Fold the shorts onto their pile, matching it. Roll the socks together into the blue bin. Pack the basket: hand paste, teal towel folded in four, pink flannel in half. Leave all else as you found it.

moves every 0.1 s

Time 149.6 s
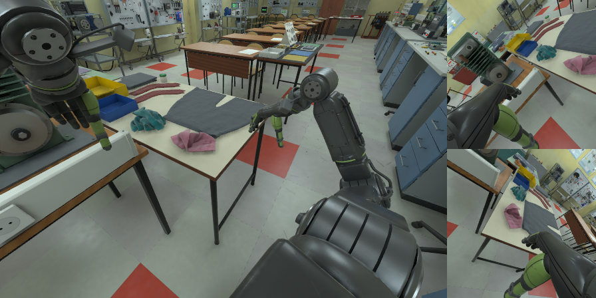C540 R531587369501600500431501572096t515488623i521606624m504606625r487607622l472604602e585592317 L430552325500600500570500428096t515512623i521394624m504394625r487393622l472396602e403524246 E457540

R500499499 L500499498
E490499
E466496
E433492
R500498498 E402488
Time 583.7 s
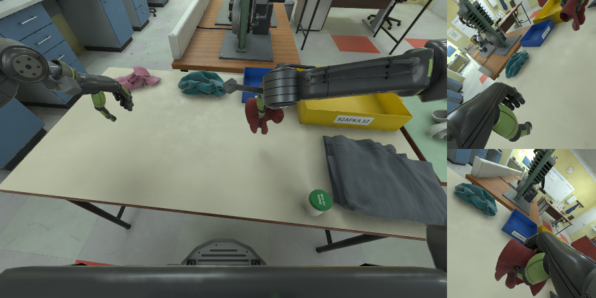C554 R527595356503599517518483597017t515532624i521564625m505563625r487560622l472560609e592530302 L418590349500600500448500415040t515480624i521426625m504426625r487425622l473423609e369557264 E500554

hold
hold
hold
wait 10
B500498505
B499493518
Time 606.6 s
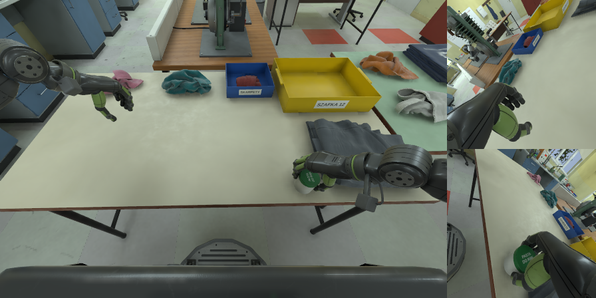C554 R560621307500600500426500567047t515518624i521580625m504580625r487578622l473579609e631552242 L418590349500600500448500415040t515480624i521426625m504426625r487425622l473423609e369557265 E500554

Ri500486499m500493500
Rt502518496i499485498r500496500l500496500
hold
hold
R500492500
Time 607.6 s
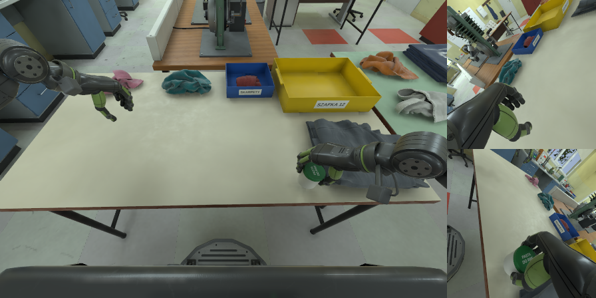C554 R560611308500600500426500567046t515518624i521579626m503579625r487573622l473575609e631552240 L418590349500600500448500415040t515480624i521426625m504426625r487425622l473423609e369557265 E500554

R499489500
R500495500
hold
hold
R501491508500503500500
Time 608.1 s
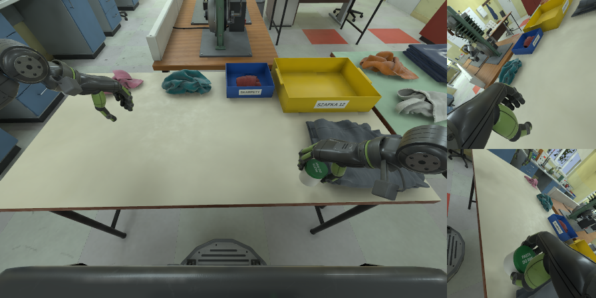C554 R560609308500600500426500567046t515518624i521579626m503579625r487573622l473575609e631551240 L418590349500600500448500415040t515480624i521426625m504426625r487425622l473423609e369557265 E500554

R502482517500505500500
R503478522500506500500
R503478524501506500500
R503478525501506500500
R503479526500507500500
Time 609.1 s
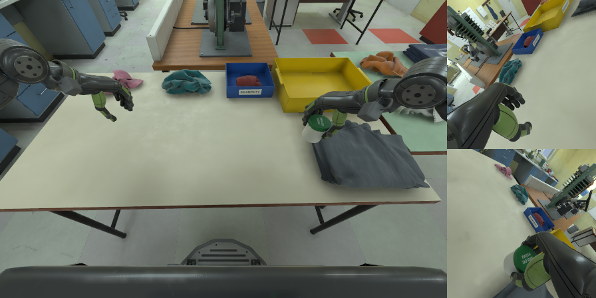C554 R563592337500600500445500583046t515518624i521579626m503579625r487573622l473575609e628546261 L418590349500600500448500415040t515480624i521426625m504426625r487425622l473423609e369557265 E500554

R505495535500508500500
R505496536501509500500
R505496537501509500500
R505496538501509500500
R505496539501509500500e486493525
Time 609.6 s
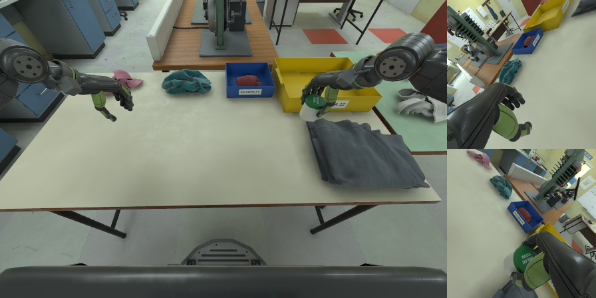C554 R565591357500600500459500591046t515518624i521579626m503579625r487573622l473575609e622544274 L418590349500600500448500415040t515480624i521426625m504426625r487425622l473423609e369557265 E500554

R506496540500509500500
R506496540500509500500m501494498
R505498539501509500500
R505497539501509500500
R504497538501509499500
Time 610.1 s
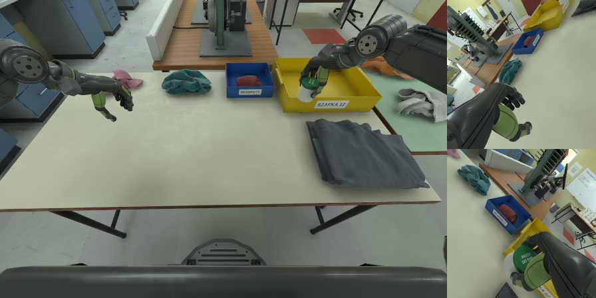C554 R568590379499600500475500597046t515518624i521579626m504579625r487573622l473575609e611542289 L418590349500600500448500415040t515480624i521426625m504426625r487425622l473423609e369557264 E500554

R504498537501509499500
R503499538501508500500e471499527
R503500538500506500500e466500528
R503502538500505500500e462504527 L500499499
R503504538501504500500
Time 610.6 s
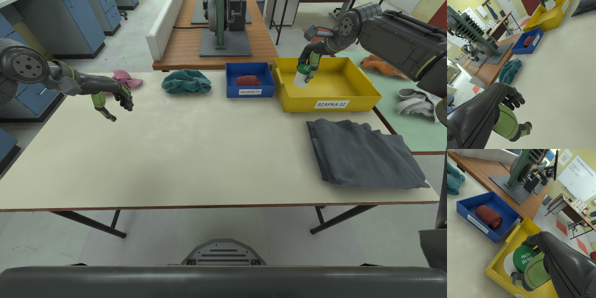C554 R570590400500600499488501599046t515518624i521579626m504579625r487573622l473575609e594542303 L418590349500600500448500415040t515480624i521426625m504426625r487425622l473423609e369557264 E500554

R502506533501504500500
R502509526501504500500
R502513516
R501517506501501499500
R501522500
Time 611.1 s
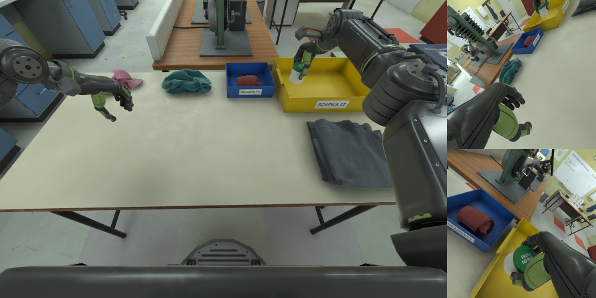C554 R571597412500600500493500600046t515518624i521579626m504579625r487573622l473575609e574548312 L418590349500600500448500415040t515480624i521426625m504426625r487425622l473423609e369557264 E500554

R502527498
R501522498
R500510498
hold
hold
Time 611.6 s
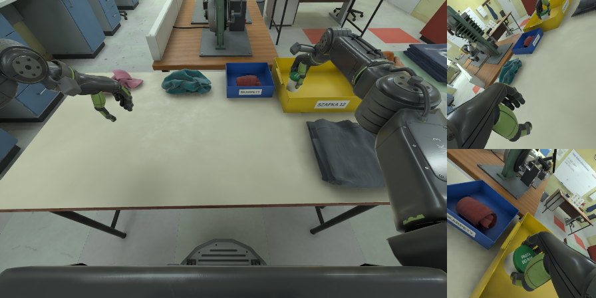C554 R571606413500600500493500600046t515518624i521579626m504579625r487573622l473575609e574553313 L418590349500600500448500415040t515480624i521426625m504426625r487425622l473423609e369557264 E500554

hold
hold
R501503498
R500508497
R499512496
R501512496500501500500
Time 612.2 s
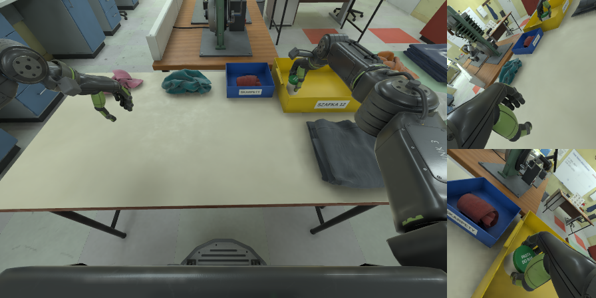C554 R570610412500600500494500600046t515518624i521579626m504579625r487573622l473575609e575555312 L418590349500600500448500415040t515480624i521426625m504426625r487425622l473423609e369557264 E500554

R501513496
R500513496500500501500
R500511496
R501510497
R500505497
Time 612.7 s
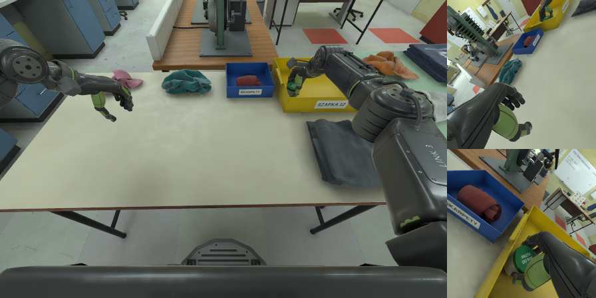C554 R570617411500600500494500600046t515518624i521579626m504579625r487573622l473575609e575559312 L418590349500600500448500415040t515480624i521426625m504426625r487425622l473423609e369557264 E500554

hold
hold
hold
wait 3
R500498497
hold
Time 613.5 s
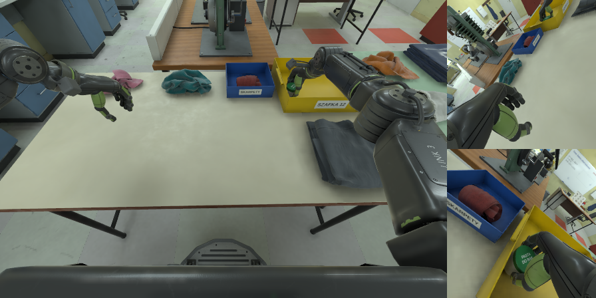C554 R570617411500600500494500600046t515518624i521579626m504579625r487573622l473575609e576559311 L418590349500600500448500415040t515480624i521426625m504426625r487425622l473423609e369557264 E500554

hold
R501498498
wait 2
R501499498
R501501498
hold
R500501499
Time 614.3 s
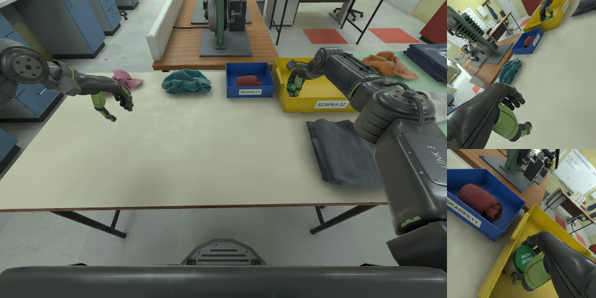C554 R571618411500600500494500600046t515518624i521579626m504579625r487573622l473575609e577559311 L418590349500600500448500415040t515480624i521426625m504426625r487425622l473423609e369557264 E500554

R500501499
R500502498
R500501498
R500501498
R500501498
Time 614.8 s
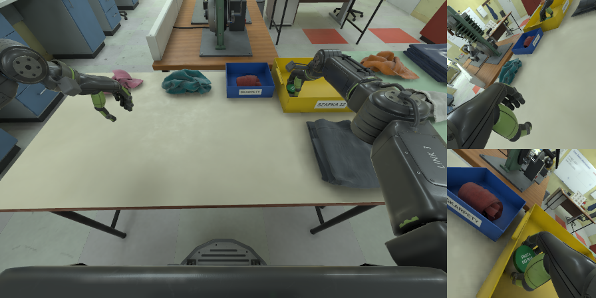C554 R570620411500600500494500600046t515518624i521579626m504579625r487573622l473575609e575560312 L418590349500600500448500415040t515480624i521426625m504426625r487425622l473423609e369557264 E500554

R501501498
R501501498
R500499498
hold
hold
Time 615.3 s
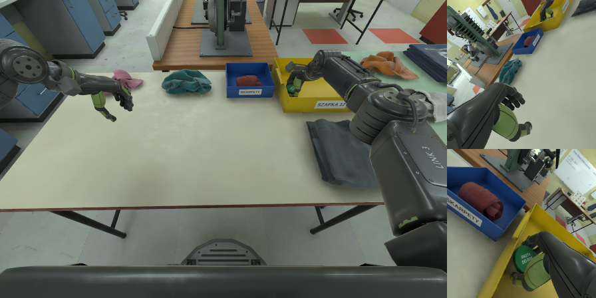C554 R570620411500600500494500600046t515518624i521579625m504578625r487573622l473575609e575560312 L418590349500600500448500415040t515480624i521426625m504426625r487425622l473423609e369557264 E500554

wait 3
Rt501518497i500488498
Rt500509499i500494499m500497499
Rt500499500i500501500m500501500
Rt500498500i500502500m500502500r500503500l500503500
Rt500496500i500504500m500504500r500505500l500505500
Rt500496500i500504500m500504500r500505500l500505500
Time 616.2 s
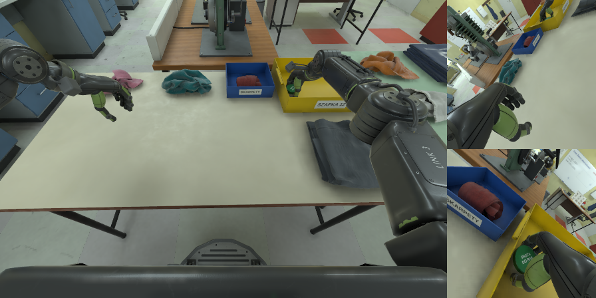C554 R570620411500600500494500600051t515515624i521582625m504581625r487575622l473577609e575560312 L418590349500600500448500415040t515480624i521426625m504426625r487425622l473423609e369557264 E500554

hold
Rt500497500i499500500m500501500r500507500l500507500
Ri500499500r500506500l500506500
Rt500494500i500503500m500504500r500509500l500508500
hold
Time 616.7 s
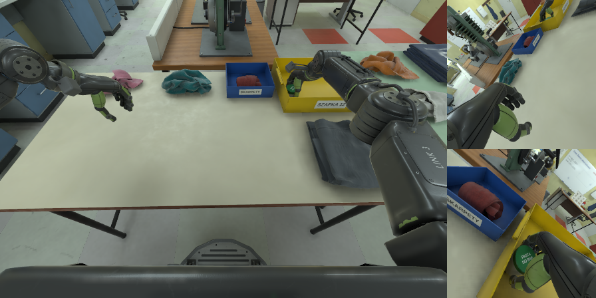C554 R570620411500600500494500600058t515510624i521584625m504584625r487584622l473587609e575560312 L418590349500600500448500415040t515480624i521426625m504426625r487425622l473423609e369557264 E500554

hold
Rt500499500i500501500m500500501r500500499
Rt500497500i500502500m500502501r500502500l500502499
Rr500502500
Rt500498500i500502500
hold
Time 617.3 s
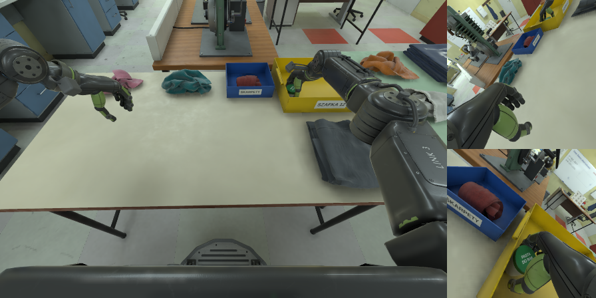C554 R570620411500600500494500600069t515504624i521589625m504589626r487590622l473588610e575560312 L418590349500600500448500415040t515480624i521426625m504426625r487425622l473423609e369557264 E500554

hold
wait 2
R500489498
R500478498
R501471498
R500470498t500505500i500495500m500496500r500495500l499499500
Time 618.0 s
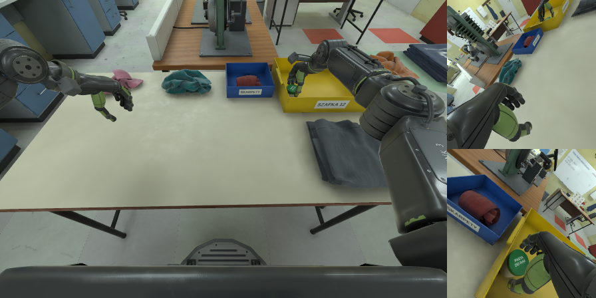C554 R570611411500600500494500600069t515504624i521589625m504589626r487589622l473588610e578556311 L418590349500600500448500415040t515480624i521426625m504426625r487425622l473423609e369557264 E500554

R500469498500499500500l499499500
R499470497t500503500i500499500m500499499r500496500l499500499
R497470494500498499500t501509500i500497500m500498499
R494471492500497499500t500501500i500499500m500499500
R492474491500497500500
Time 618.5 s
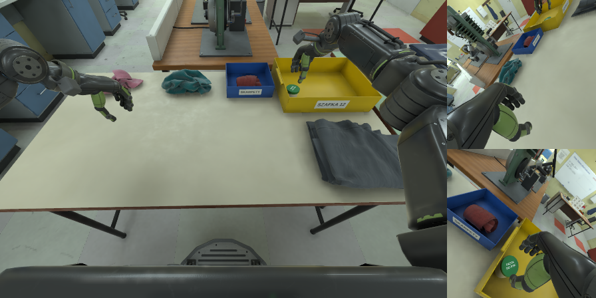C554 R568596409501600500490500600057t515512624i521584625m504585625r487585622l473583611e582549310 L418590349500600500448500415040t515480624i521426625m504426625r487425622l473423609e369557264 E500554

R493478491500497500500
R496486494
hold
hold
R500500499
hold
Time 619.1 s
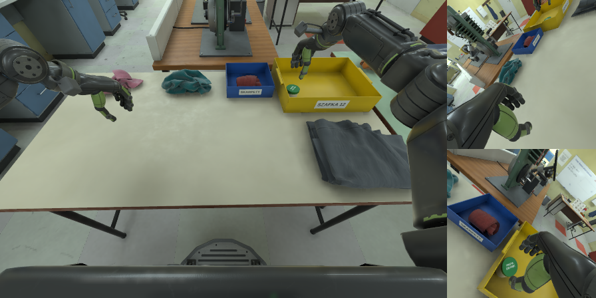C554 R567591407501600500488500599059t515510624i521584625m504585625r487585622l473583611e584546309 L418590349500600500448500415040t515480624i521426625m504426625r487425622l473423609e369557264 E500554

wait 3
R501499499
hold
hold
B500501500
B502508500
B506521500
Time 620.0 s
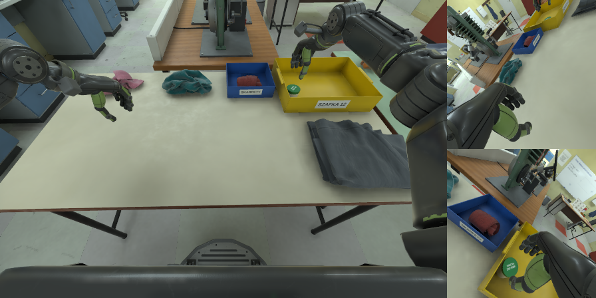C554 R566591408500600500488500599059t515510624i521584625m504585625r487585622l473583611e584546309 L418589349499600500448500415040t515480624i521426625m504426625r487425622l473423609e368557264 E500554

R498499499500500500500 B510535500
B512545500
B514551501
B514551501
B512545500
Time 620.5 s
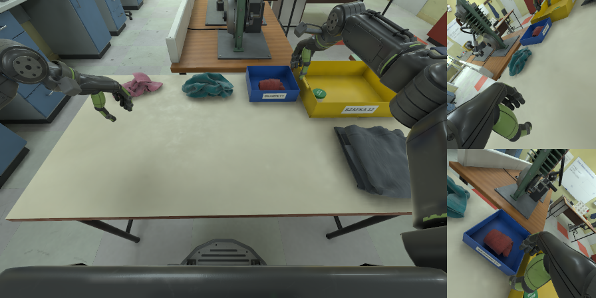C554 R567591407501600500488500599059t515510624i521584625m504585625r487585622l473583611e588546308 L418591349500600500448500415040t515480624i521426625m504426625r487425622l473423609e373557263 E500554

R504499498 B509534500
B506521500
hold
hold
hold
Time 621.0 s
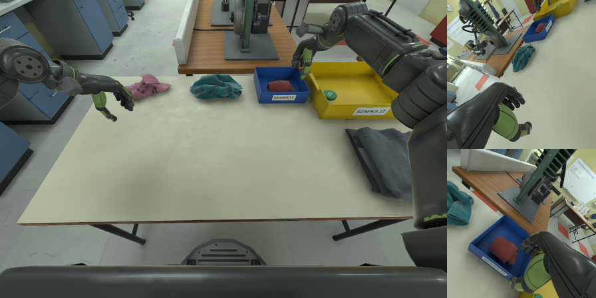C554 R567591407500600500489500599059t515510624i521584625m504585625r487585622l473583611e585546309 L419590349500600500448500415040t515480624i521426625m504426625r487425622l473423609e369557264 E500554

hold
hold
hold
hold
hold
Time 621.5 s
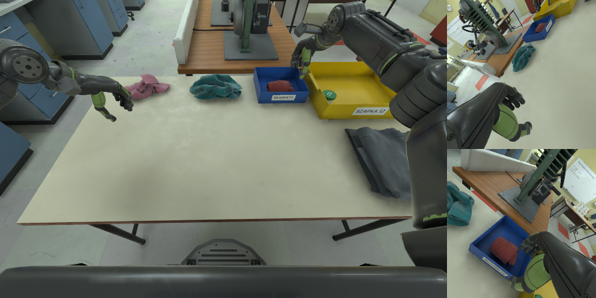C554 R566591407501600500488500599059t515510624i521584625m504585625r487585622l473583611e585546309 L418590349500600500448500415040t515480624i521426625m504426625r487425622l473423609e369557264 E500554

hold
hold
R488500499504499501500t500505500i500495500m500495500r500495500l499499498
R474501499508499501500l499495498
R467502498511499501500t500505500i500495500m500495500r500495500
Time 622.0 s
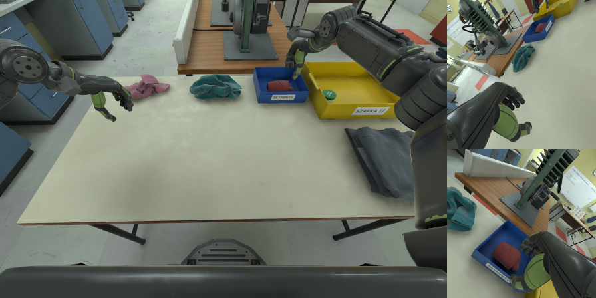C554 R559592408500600508487492599051t515514624i521580625m504580626r487581622l473580609e587547308 L418590349500600500448500415040t515480624i521426625m504426625r487425622l473423609e369557264 E500554

R465502499512499502500t500504500i500496500m500495500r500495500l500498499
R463503499513498503500t500504500m500498500
R462504499513498502500t500502500m500498500
R463504499512498502500t500506499i500496499m500498499e496505502
R463503499512498502500t500499500i500499500m500499500e494506504
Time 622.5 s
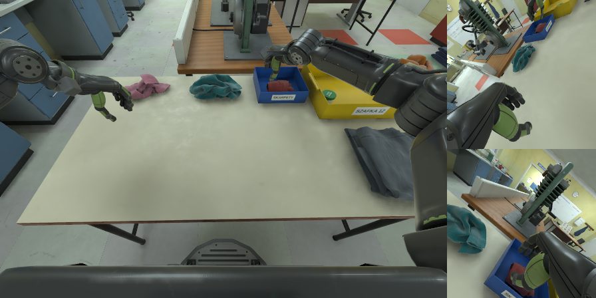C554 R539594409495595531484469594041t515519624i521575625m504576625r487577622l473579609e588549307 L418590349500600500448500415040t515480624i521426625m504426625r487425622l473423609e369557264 E500554

R467502499511498502500t500499500
R471502499510498502500
R483501499506499502500
R496500499502500501500
hold
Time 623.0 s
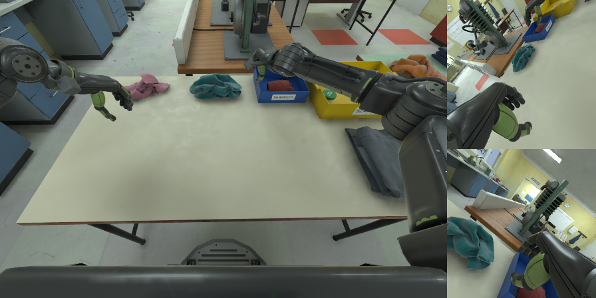C554 R528594409492591542483458589044t515517624i521576625m504576625r487577622l473579609e586554308 L418590349500600500448500415040t515480624i521426625m504426625r487425622l473423609e369557264 E500554

hold
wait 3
R502499500
hold
hold
hold
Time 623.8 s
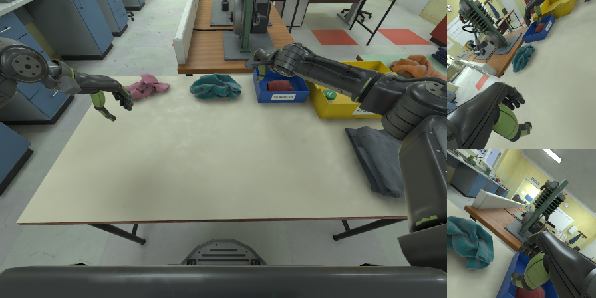C554 R529594409492591541483458589044t515517624i521576625m504576625r487577622l473579609e586554308 L418590349500600500448500415040t515480624i521426625m504426625r487425622l473423609e369557264 E500554

R490505501503503500500t500505500i500495500m500495500r500495500l500495500
R479512504506507501500
R474518507508508501500
R476520510509509501500t500504500i500498500
R480522512509508501500t500501500i501500500
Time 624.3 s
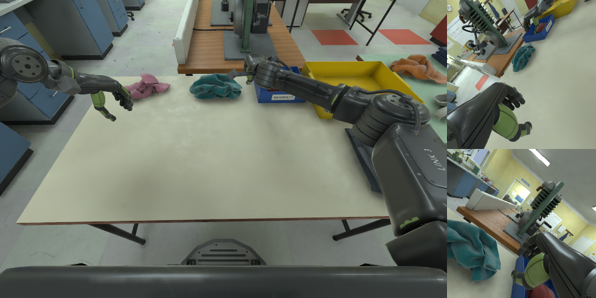C554 R519601413496586551494448585034t515522624i521571625m504572625r487572622l473574609e575563311 L418590349500600500448500415040t515480624i521426625m504426625r487425622l473423609e369557264 E500554

R484522514508507500500t500505499i500497499m500498499e463521505
R488522516508506500500t500499500i500501500m500499500e461517504
R491519515507505500500i500501500m501500500
R496512509504503500500m500501501
Rm500501500
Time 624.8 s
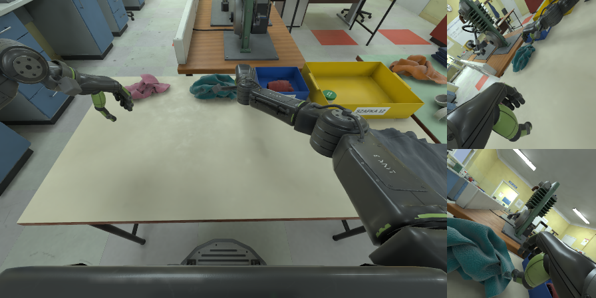C554 R513612421501579561502439579033t515522624i521571625m504571625r487572622l473574609e558572312 L418590349500600500448500415040t515480624i521426625m504426625r487425622l473423609e369557264 E500554

hold
hold
hold
hold
R500500494
